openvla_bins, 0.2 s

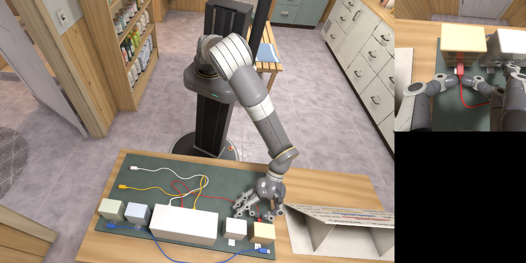R 246 338 805, -23 94 26, -97 -24 2, 4, tips 0 -16 158, 30 99 175, 0 11 161, -30 97 175. Base. Camera 886, 4 -63 -78

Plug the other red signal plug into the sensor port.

128 128 128 128 128 128 7 128 124 130 128 128 128 128 131 129 128 128 128 128 128 128
